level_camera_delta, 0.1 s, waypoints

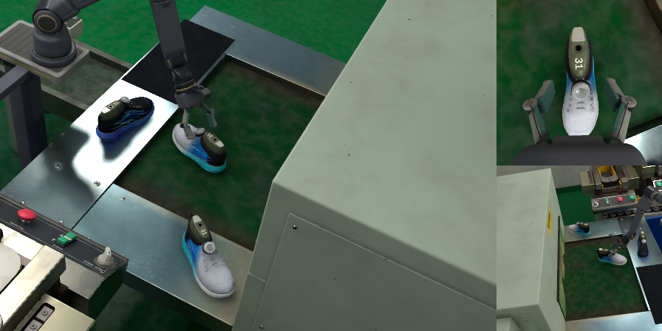R 65 1376 1393, 43 79 -44, -71 0 -70, 80. Camera 1474, 11 73 67, 99 -15 0

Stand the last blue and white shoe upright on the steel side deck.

R506521493501499499486
